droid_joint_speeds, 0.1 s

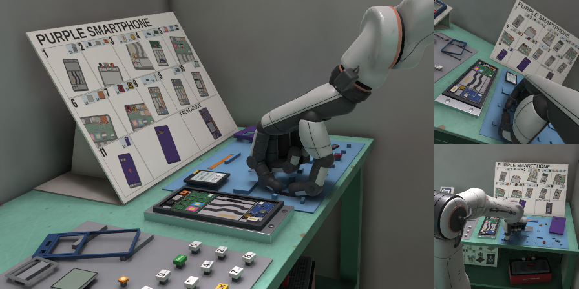R joints 17 -4 127 26 27 -40, 569 -76 761, 4 13 -99, 99 -13 3, 1, tips 24 49 154, 26 81 156, 9 62 99, -14 58 88, -30 57 80. Torso joints 254. Base. Camera 281 654 1098, 47 -83 -30, -88 -47 -5

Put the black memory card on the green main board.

[0.00, -0.09, -0.07, -0.23, 0.16, 0.17, 1.00, 0.000, 0.000, 0.000, 0.000, 0.000, 0.000, 0.000, 0.000, 0.000, 0.000, 0.000, 0.000, 0.000, 0.000, 0.000, 0.000, 0.000, 0.000, 0.00]
